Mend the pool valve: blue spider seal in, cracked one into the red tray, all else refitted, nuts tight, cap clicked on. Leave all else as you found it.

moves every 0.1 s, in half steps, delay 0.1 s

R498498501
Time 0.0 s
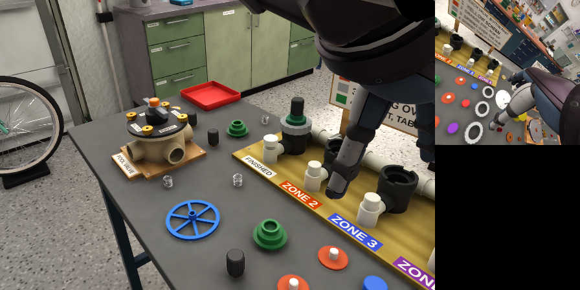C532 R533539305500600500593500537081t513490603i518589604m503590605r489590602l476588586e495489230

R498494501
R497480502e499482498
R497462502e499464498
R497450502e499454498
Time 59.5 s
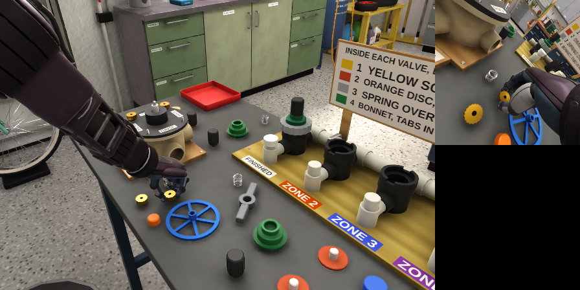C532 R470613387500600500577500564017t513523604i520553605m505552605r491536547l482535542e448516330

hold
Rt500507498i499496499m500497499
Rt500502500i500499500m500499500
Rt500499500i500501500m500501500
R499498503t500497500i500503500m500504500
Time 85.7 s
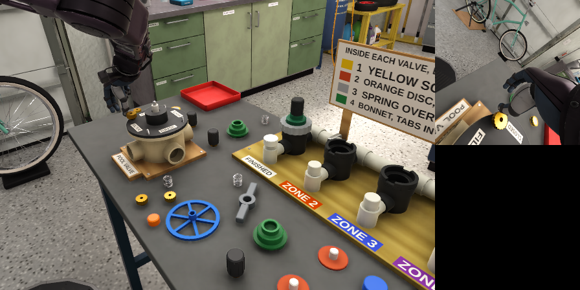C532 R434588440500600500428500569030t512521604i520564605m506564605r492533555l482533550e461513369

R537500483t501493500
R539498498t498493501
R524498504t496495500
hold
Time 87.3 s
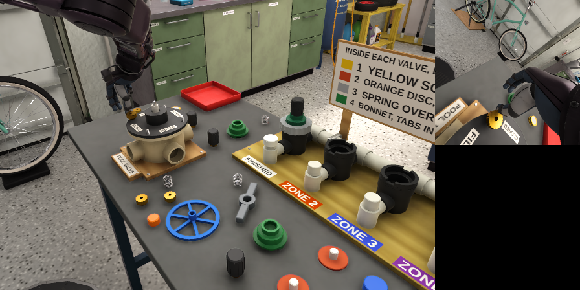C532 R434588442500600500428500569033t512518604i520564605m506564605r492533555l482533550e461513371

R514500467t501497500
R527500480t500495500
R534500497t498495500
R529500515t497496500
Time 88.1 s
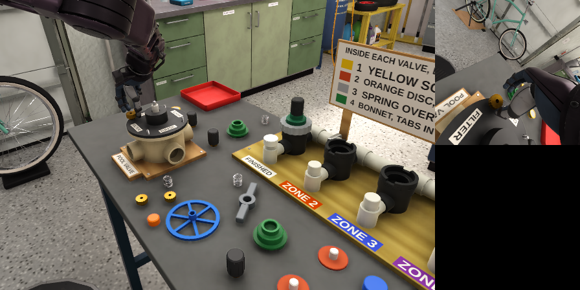C532 R440588442500600500428500569040t511511605i520564605m506564605r492533555l482533550e461514369

R462498503t501504499
R467500486t502503499
R479500471t503501500
R498500463t503499500e504488473
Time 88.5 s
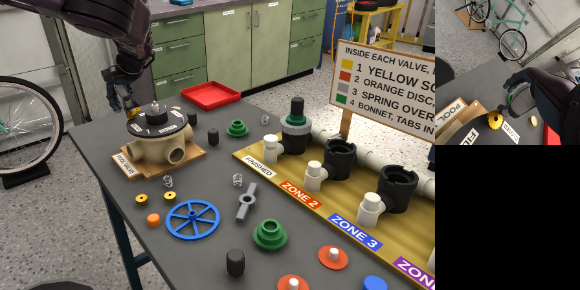C532 R434588443500600500428500569033t511518604i520564605m506564605r492533555l482533550e460514371

R515500464
R534500476t500495501
R546498487t498497501i500498500m500498500
R540496496t497503501i500495500m500494500
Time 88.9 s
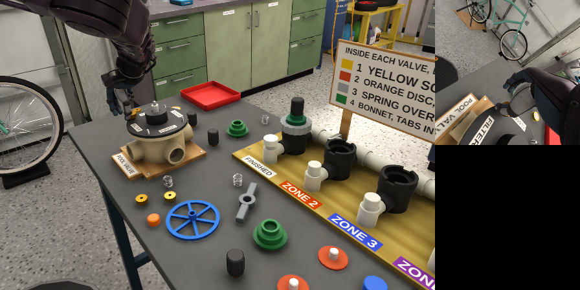C532 R438588436500600500428500569035t515516604i520564605m506564605r492533555l482533550e461512365

R519498497t498500500i500495500
Ri500495500m500494500
Ri500494500m500494500
Ri500494500m500494500
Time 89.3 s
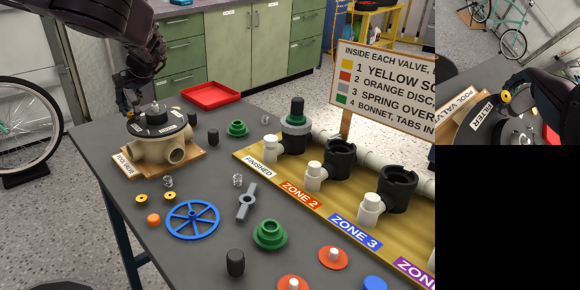C532 R442588435500600500428500569029t513516605i520558605m505557606r492533555l482533550e461512364

Ri500494500m500494500
Rt500502500i500499500m500498499
Rt500507499i499497499m500497498
R500500500499476498500t501511498i499496498m499495497r500500498l500500498
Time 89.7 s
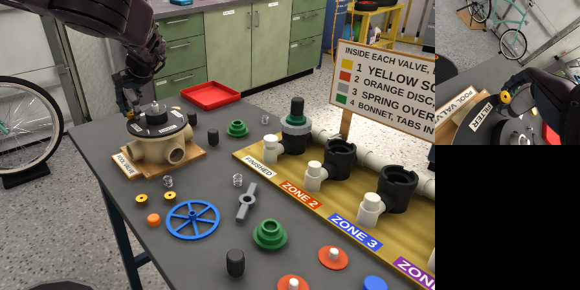C532 R442588436500600500428500569025t513516605i520554606m506554606r492533555l482533550e461512364

R500500500499444498500t501512498i499494498m499494498l501500498
R500496500500442500500r500500497
R500492500501462502500t500507498i499492498m500493497l501500498
R499490498500484500500t500508498m500492497r500500498
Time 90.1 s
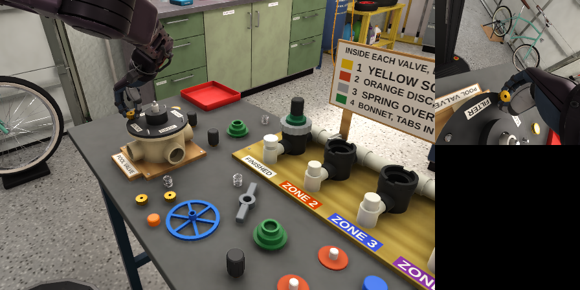C532 R442588436500600500410500544017t513524604i520554605m505554605r492533553l483533548e461514369

Rr500500498l500500498
Rm500493498r500500498l500500498
Rr500500498
Rr500500498l500500498
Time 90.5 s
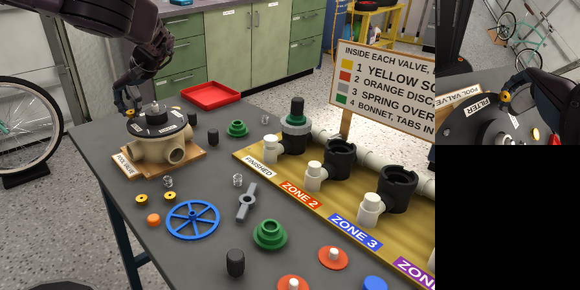C532 R442587435500600500409500540017t513523604i520553605m505553605r492533550l482533545e461514370

R500496500
R500484500
R496474505500504500500r500501499l500501499
R484472523500510500500
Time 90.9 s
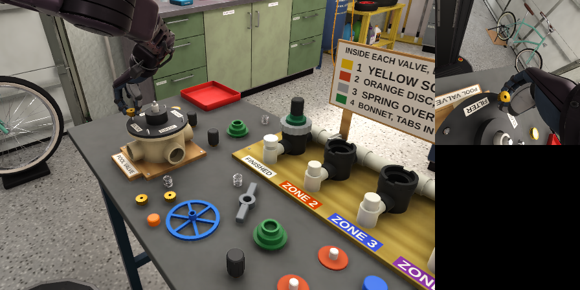C532 R443585435500600500409500541017t513522604i520552605m505552605r492533549l482533544e461513370

R470480546500516500500e503488527
R457498570500522500500
R452516584500528500500t501510498i499495499m500495498r499501499l500501499
R448530589500530500500
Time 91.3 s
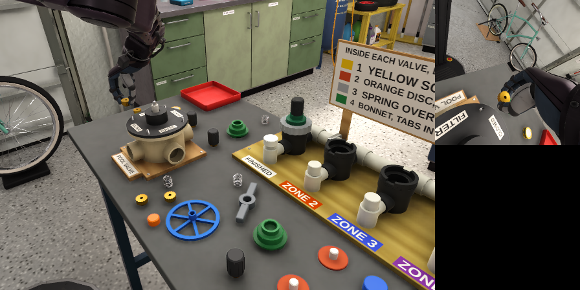C532 R437583446500600500415500552017t512522604i520552605m505552605r492534548l482534543e461511375

R448538586500532500500
R448546586502532499500
R450552585502532499500r500501500e466528577
R451556579502532499500
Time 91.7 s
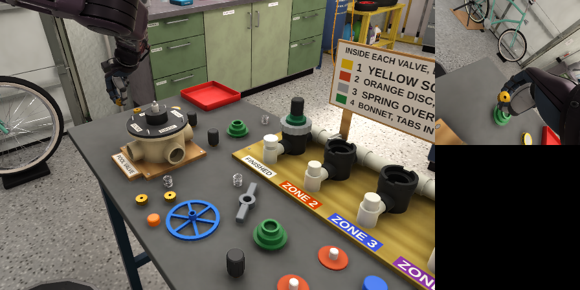C532 R426591464500600500428500569017t513522604i520552606m505552605r491535547l482535542e456517389

R455562574502532499500
R460568564502530499500
R470568550502526499500
R481560529502520499500
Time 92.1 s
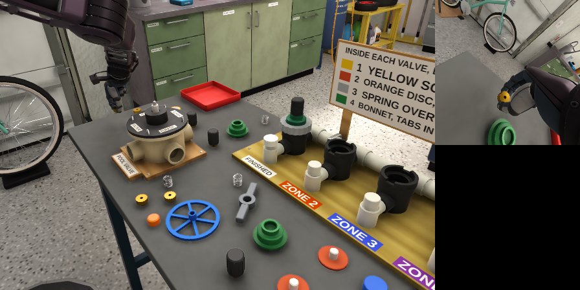C532 R418604478500600500444500583017t513522604i520552606m505552605r492536547l482535542e447524404

R491544513502512499500
R498530504499506498500
R498520501
R499510498
